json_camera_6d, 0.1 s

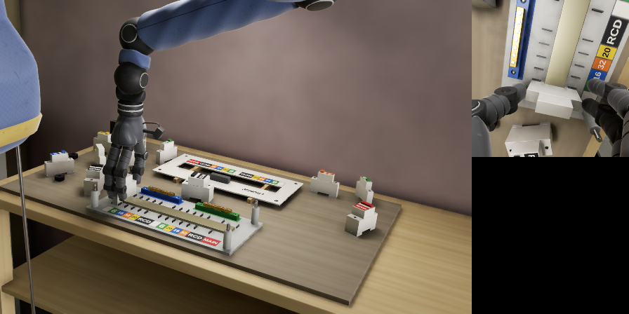R -265 63 1352, -9 93 35, -29 31 -91, 79, tips 0 -44 178, 15 59 178, -15 56 179. Base. Camera 598, 8 -94 -33
{"arm": {"position": [-0.265, 0.063, 1.352], "rotation": [0.954, 0.180, -0.240, -0.286, 0.309, -0.907], "gripper": 0.079, "thumb": [0.000, -0.044, 0.178], "index": [0.015, 0.059, 0.178], "middle": [-0.015, 0.056, 0.179]}, "base": [0.000, 0.000, 0.000]}

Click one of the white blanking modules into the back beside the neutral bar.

{"arm": {"position": [-0.265, 0.061, 1.351], "rotation": [0.954, 0.178, -0.240, -0.286, 0.309, -0.907], "gripper": 0.078, "thumb": [0.000, -0.045, 0.178], "index": [0.015, 0.056, 0.178], "middle": [-0.015, 0.054, 0.179]}, "base": [0.000, 0.000, 0.000]}
